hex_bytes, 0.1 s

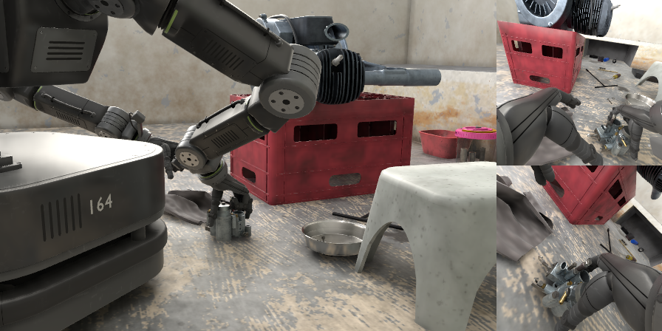R -42 364 1120, 1 100 0, 74 -1 67, 81, tips 13 -13 102, 20 84 105, 5 87 105, -9 34 56, -18 32 50. L -147 275 1200, 57 67 -48, -65 1 -76, 81, tips 12 10 103, 20 -85 105, 5 -89 106, -8 -34 56, -18 -33 50. Camera 409, 0 21 98, 100 0 0

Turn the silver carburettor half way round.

80080080080080080009D8008008007FF7D38017FF7D37F4800800800800800800800800800800800800000800800800800800800800800800800800800800800800
